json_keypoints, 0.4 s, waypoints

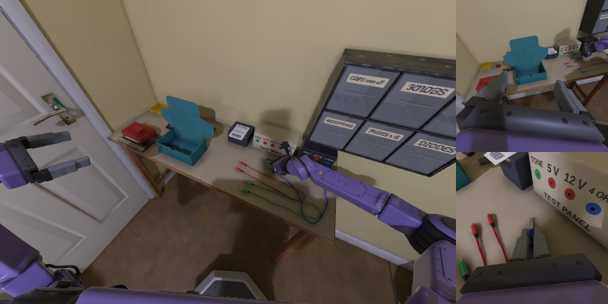R 628 -158 799, 63 46 -63, 59 -81 -1, 13. L 388 432 1097, 81 -49 -32, -58 -77 -28, 94. Base. Camera 130 5 1387, 69 4 -73, 6 -100 0
{"right": {"points": [553.3, -213.0, 874.2, 618.8, -144.4, 798.9, 638.1, -170.8, 798.7]}, "left": {"points": [291.6, 491.1, 1135.6, 355.4, 388.2, 1080.9, 421.5, 475.6, 1112.5]}, "base": [0.0, 0.0, 0.000]}

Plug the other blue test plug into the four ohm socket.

{"right": {"points": [541.1, -207.9, 914.7, 619.5, -156.6, 839.1, 628.5, -174.4, 839.0]}, "left": {"points": [291.7, 491.1, 1135.6, 355.5, 388.3, 1080.8, 421.6, 475.6, 1112.5]}, "base": [0.2, 0.0, 0.000]}
